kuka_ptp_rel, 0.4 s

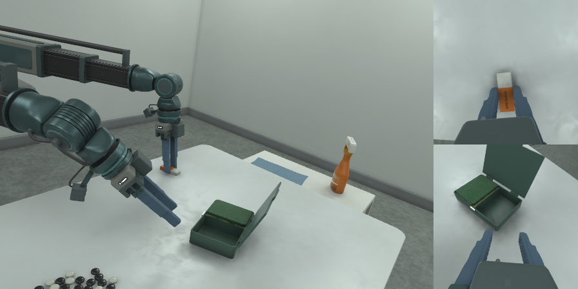R joints -17 181 185 31 -53 -46, 890 194 89, 45 58 -68, 79 -61 1, 40. L joints 25 108 112 2 -82 -17, 647 439 16, 15 2 -99, 14 -99 0, 22. Torso joints 514. Camera 1250 -214 449, -53 77 -36, 78 61 15

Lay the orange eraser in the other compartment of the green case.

R: PTP_REL {A1 -0.01, A2 0.0, A3 0.0, A4 0.05, A5 0.00, A6 -0.03}
R: GRIP(40.0)
L: PTP_REL {A1 -0.05, A2 -0.1, A3 -0.2, A4 0.02, A5 0.02, A6 0.04}
L: GRIP(17.0)
SET_torso({t1 15.9})
